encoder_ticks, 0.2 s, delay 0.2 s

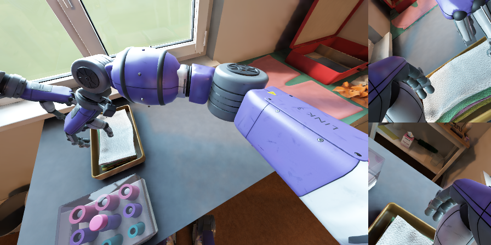R joints 110 -12 -86 75 95 -61 -33, 366 275 142, 0 1 -100, -41 91 1, 55, tips 15 12 124, 24 82 125, 6 82 125, -10 40 66. L joints 89 83 -63 91 119 -67 -66, 462 392 142, 0 0 -100, -43 90 0, 54, tips 15 -13 125, 24 -82 125, 6 -81 125, -10 -40 66. Torso joints 345. Base. Head 0 55. Camera 182 0 494, 57 0 -82, 0 -100 0
3296,1915,1075,2903,3130,1356,1676,55,15,12,124,24,82,125,6,82,125,-10,40,66,3065,2989,1337,3079,3406,1286,1298,54,15,-13,125,24,-82,125,6,-81,125,-10,-40,66,345,0,0,2048,2047,2674

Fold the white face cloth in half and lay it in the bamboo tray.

3337,2059,1077,3010,3192,1345,1655,96,15,-12,123,24,104,126,6,107,126,-10,40,67,3057,3083,1339,3116,3462,1276,1268,96,15,12,123,24,-102,125,6,-106,126,-10,-40,66,345,0,0,2048,2045,2674
